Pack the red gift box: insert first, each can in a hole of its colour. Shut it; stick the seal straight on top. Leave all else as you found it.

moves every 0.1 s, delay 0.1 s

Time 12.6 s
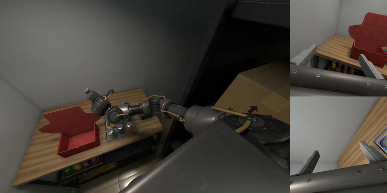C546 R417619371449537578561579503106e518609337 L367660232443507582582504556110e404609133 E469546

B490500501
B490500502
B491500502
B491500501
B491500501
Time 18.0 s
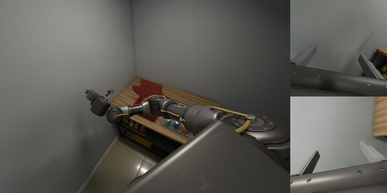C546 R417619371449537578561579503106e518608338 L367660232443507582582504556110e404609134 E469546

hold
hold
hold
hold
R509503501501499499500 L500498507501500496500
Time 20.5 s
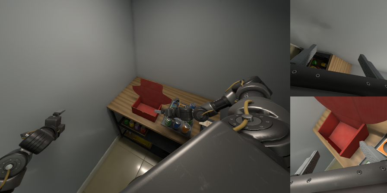C546 R535665370441563551580535549106e619575333 L375634332469555578518423561110e381626217 E469546

R553526527501479482500 L500499502500500499500
R548525534501477481500
R544524539502476480500
R534521539502478481500
R525516536502482484500
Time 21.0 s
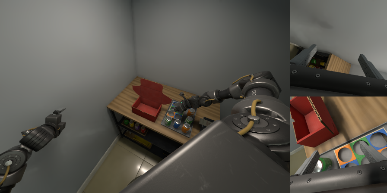C546 R559677387448579532563510577106e619571334 L376633333470555578517423561110e382625219 E469546

R515510527502487489500
R509506517501492493500
R504503508501497496500
hold
R500500499500500499500
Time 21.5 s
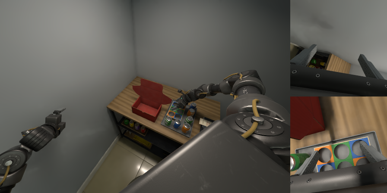C546 R565681397455585526550500587106e612573340 L376633333470555578517423561110e382626219 E469546

hold
R500500500
R500501500
R499509501e493504505
R499518502 Le497498500
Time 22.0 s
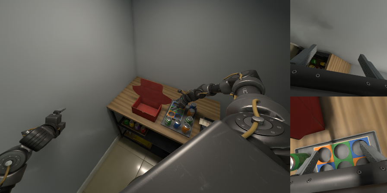C546 R565682397455586526549500587106e612573340 L376633333470555578518423561110e382625219 E469546

R499523502
R499525501
R499524501
R500521500
R501517500
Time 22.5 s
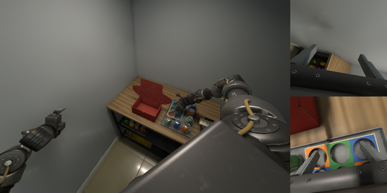C546 R565694398455586525549500587106e604581343 L376633333470555578518423561110e381625218 E469546

R500514500
R500508500
hold
hold
R500500499500500500496
hold
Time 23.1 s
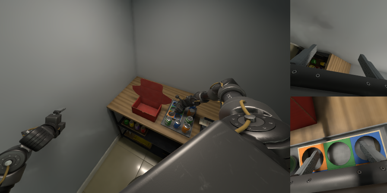C546 R565699398455586525549500587106e601587343 L376633333470555578518423561110e381625219 E469546

R500500500500500500496
R500499500500500500496
hold
R500500500500500500496
hold
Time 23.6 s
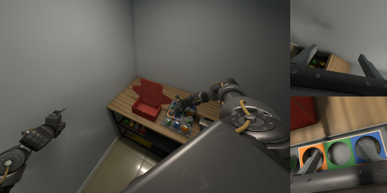C546 R565699398455586525549500587094e601587343 L376633333470555578518423561110e381625218 E469546

R500500500500500500496
hold
R500500500500500500496
hold
R500500499500500500496
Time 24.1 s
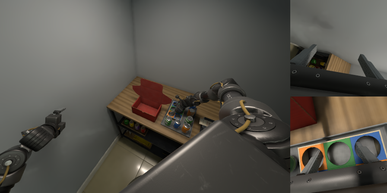C546 R565699398455586525549500587086e601587343 L376633333470555578518423561110e381625218 E469546

hold
R500499500500500500496 L500500500
hold
R500500500500500500496
hold
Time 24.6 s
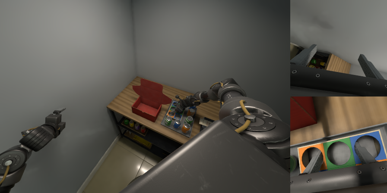C546 R565699398455586525549500587078e601587343 L376633333470555578518423561110e381625219 E469546

R500500500500500500496
R500500500500500500505
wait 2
R500490500
R500479500
R501471500
R501466498
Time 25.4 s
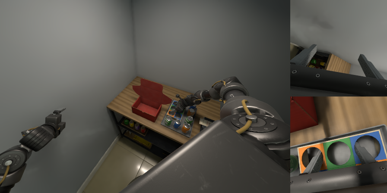C546 R565694398455586526549500587078e605580343 L376633333470555578518423561110e381625218 E469546

R503458498
R504453495500501500500
R506461484500507500500
R507474472500513500500
R507487468500516501500
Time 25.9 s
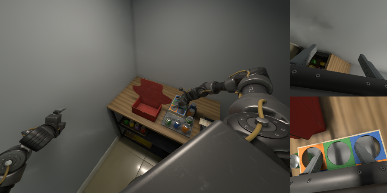C546 R567674395457586528553499585078e617568337 L376633333470555578517423561110e381625218 E469546

R504495470499518501500
R498499477499518500500
R493499484500518500500
R490500488500518500500
R488500491500518500500
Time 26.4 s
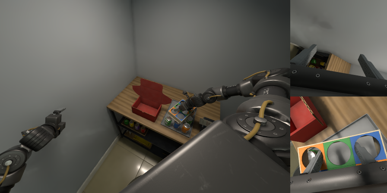C546 R567671380469586541580500560078e625564329 L376633333470555578518423561110e381625219 E469546

R488500492500518500500
R488500492500518500500
R487500492500518500500e486505514
R487500493500518500500
R487500493500518499500
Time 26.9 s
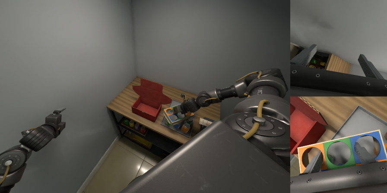C546 R561671376482586548594500534078e621567334 L376633333470555578518423561110e381625219 E469546

R486501493499518499500
R484500496500519500500
R482500499500519500500
R479501503500518500500
R477501507500519500500
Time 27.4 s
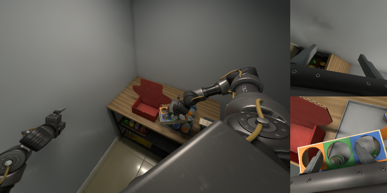C546 R552671374501586551600500497078e602573347 L376633333469555578518423561110e381625219 E469546

R474500512500519499500
R471500517500519499500
R469501520499518499500e439506520
R469501520499517499500e442501516
R475500516500513500500e451495511
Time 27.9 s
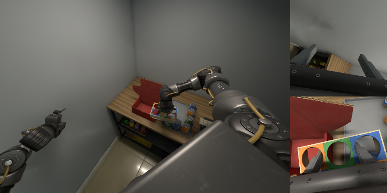C546 R539671381516586549595500468078e578577357 L376633333470555578517423561110e381625219 E469546

R483500511500509500500e466491508
R492499505
hold
R501500500
hold
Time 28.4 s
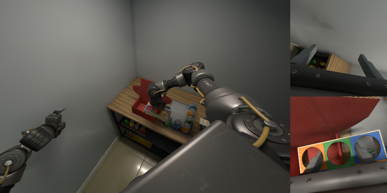C546 R531671386523586546589500455078e563575361 L376633333470555578517423561110e381625219 E469546

R499500501
R493500506500501499500
R486501514499501498500
R478501522498501496500
R474501526498501495500
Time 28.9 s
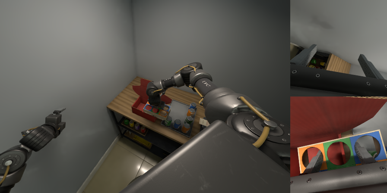C546 R527672390526586544589497454078e555575361 L376633333470555578518423561110e381625219 E469546

R473501524498500496500
R475501520499500498500
R478501516500500499500
R480502513
R484504510
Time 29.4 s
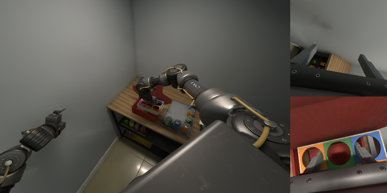C546 R515672401531585542588491453078e541577360 L376633333470555578517423561110e381625219 E469546

R488506507
R490507505
R492508504
R494509503
R497510501
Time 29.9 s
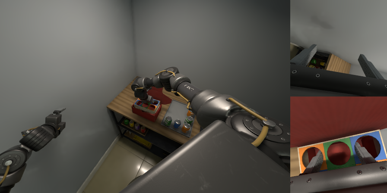C546 R508676404531585542588491453078e532580357 L376633333470555578517423561110e381625219 E469546

R500512500501500501500
R501514500501500502500
R501518499502500504500
R501522498503500506500
R502527498502500505500
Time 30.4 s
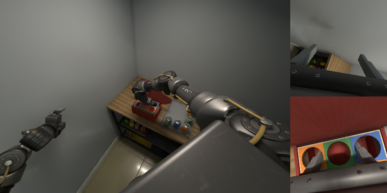C546 R507684405527586544588496453078e533587355 L376633333470555578517423561110e381625219 E469546

R501528500501500503500
R499525500
R499520499
R500516499
R500512500
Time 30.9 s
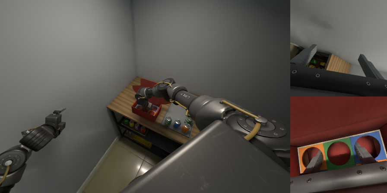C546 R508697404524586545588500453078e530595351 L376633333470555578517423561110e381625218 E469546

R501506500
hold
hold
hold
R500500500500500500526
hold
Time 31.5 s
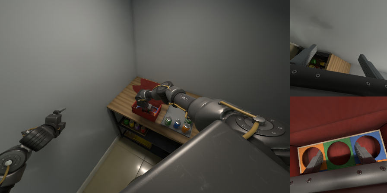C546 R508700404524586545588500453078e530597350 L376633333470555578517423561110e381625219 E469546

hold
hold
hold
hold
R499494500
R500485500e504486508
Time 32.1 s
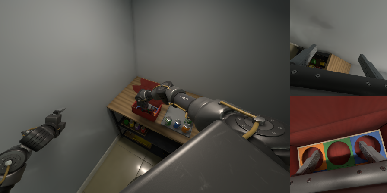C546 R508700404524586545588500453104e530596350 L376633333470555578517423561110e381625219 E469546

R500475500
R501468499
R500463499
R499461498
R502463492500498500500
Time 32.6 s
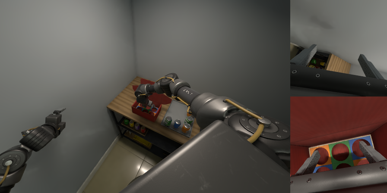C546 R507684404524586545588500453104e536583357 L376633333470555578518423561110e381625218 E469546

R508466483501494500500
R518475476501490499500
R527489472501486499500
R534500470501484500500e549492502
R536503469502483500500e550493499
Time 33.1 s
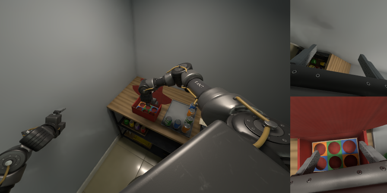C546 R516671393516585551595500469104e557575361 L376633333470555578517423561110e381625219 E469546

R535502469502482500496
R533502469501483500500
R534503469501483499496
R534503468501482500496
R533503469501483500496e572503469
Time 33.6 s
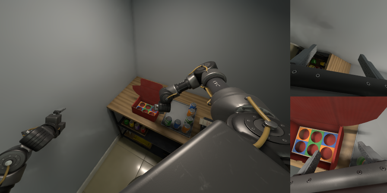C546 R532672378501583556600500498098e580573358 L376633333470555578517423561110e381625218 E469546

R530502472501485500496e570508462
R526500478502487500496e558506463
R519499484502490500496e539502472
R511499491501494500496
R503500497500497501496
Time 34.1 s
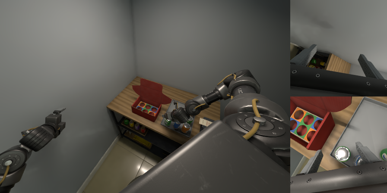C546 R547673364487582556597499524086e611575340 L376633333470555578518423561110e380625219 E469546

R500501500500499501496
R500501501500500500496
R500500501500500500496
R500500500500500500496
R500500500500500500496
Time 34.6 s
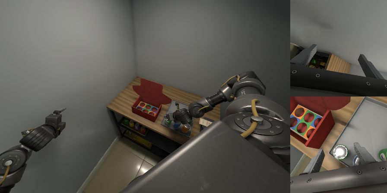C546 R548673364485582555597500525076e612574340 L376633333470555578518423561110e381625218 E469546

R500500500500500500496
R500500500500500500496
R500500500500500500494
R500505500
R500513500
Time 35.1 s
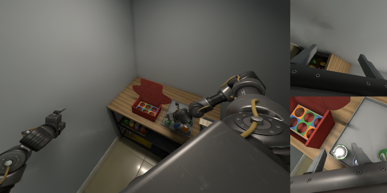C546 R548673364486582555597500525066e612575340 L376633333470555578518423561110e381625218 E469546

R500518499
R499519500501500500500
R499517500
R500515500
R500509500
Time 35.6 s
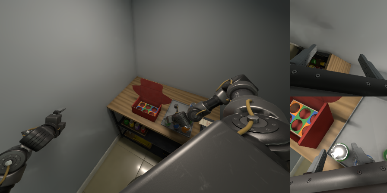C546 R548682364486582556597500525066e609580341 L376633333470555578517423561110e381625218 E469546

hold
hold
R500500499500500500494
hold
hold
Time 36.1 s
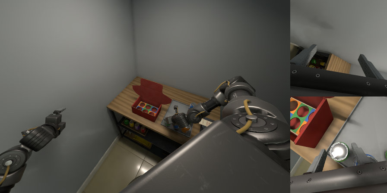C546 R548684364486581556597500525060e607582341 L376633333470555578517423561110e381625219 E469546

R500500500500500500494
hold
R500500500500500500494
hold
hold
